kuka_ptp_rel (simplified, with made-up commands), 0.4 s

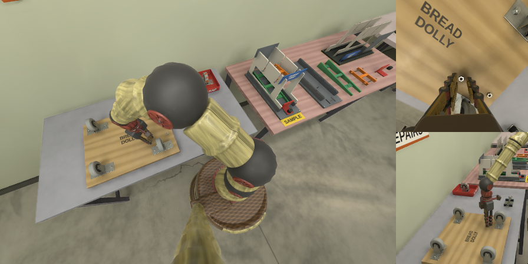R joints -46 11 31 95 -6 45 6, 407 368 61, 2 -8 -100, 71 -70 7, 24. Torso joints 239. Camera 34 178 799, 40 -13 -91, -29 -96 0

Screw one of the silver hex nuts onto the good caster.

PTP_REL {A1 0.02, A2 0.87, A3 0.66, A4 -0.15, A5 -0.10, A6 -1.31, A7 -0.34}
